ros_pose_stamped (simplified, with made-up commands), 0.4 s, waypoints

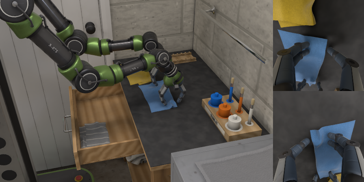R 648 -54 825, -5 0 -100, -100 6 5, 48, tips 0 -33 146, 12 32 146, -12 32 146. L 654 127 825, -6 0 -100, 100 4 -6, 48, tips 0 33 145, 12 -32 146, -12 -32 147. Base. Camera 252 -1226 1649, 17 83 -53, 97 -22 -5
right_pose: {position: {x: 0.6478, y: -0.0544, z: 0.8247}, orientation: {x: 0.685, y: -0.728, z: -0.018, w: 0.019}}
right_gripper: {position: 0.0480}
right_thumb: {thumb_x: 0.0000, thumb_y: -0.0330, thumb_z: 0.1457}
right_index: {index_x: 0.0115, index_y: 0.0321, index_z: 0.1464}
right_middle: {middle_x: -0.0115, middle_y: 0.0322, middle_z: 0.1464}
left_pose: {position: {x: 0.6544, y: 0.1269, z: 0.8254}, orientation: {x: -0.691, y: -0.723, z: 0.022, w: 0.021}}
left_gripper: {position: 0.0476}
left_thumb: {thumb_x: 0.0000, thumb_y: 0.0329, thumb_z: 0.1454}
left_index: {index_x: 0.0115, index_y: -0.0317, index_z: 0.1464}
left_middle: {middle_x: -0.0115, middle_y: -0.0319, middle_z: 0.1465}
base: {forward: 0.0000, left: 0.0000, turn_left: 0.000}

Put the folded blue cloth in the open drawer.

right_pose: {position: {x: 0.6478, y: -0.0544, z: 0.8214}, orientation: {x: 0.685, y: -0.728, z: -0.018, w: 0.019}}
right_gripper: {position: 0.0479}
right_thumb: {thumb_x: 0.0000, thumb_y: -0.0331, thumb_z: 0.1457}
right_index: {index_x: 0.0115, index_y: 0.0320, index_z: 0.1471}
right_middle: {middle_x: -0.0115, middle_y: 0.0321, middle_z: 0.1472}
left_pose: {position: {x: 0.6544, y: 0.1259, z: 0.8213}, orientation: {x: -0.691, y: -0.723, z: 0.022, w: 0.021}}
left_gripper: {position: 0.0477}
left_thumb: {thumb_x: 0.0000, thumb_y: 0.0330, thumb_z: 0.1454}
left_index: {index_x: 0.0115, index_y: -0.0318, index_z: 0.1463}
left_middle: {middle_x: -0.0115, middle_y: -0.0320, middle_z: 0.1465}
base: {forward: 0.0000, left: 0.0002, turn_left: 0.000}
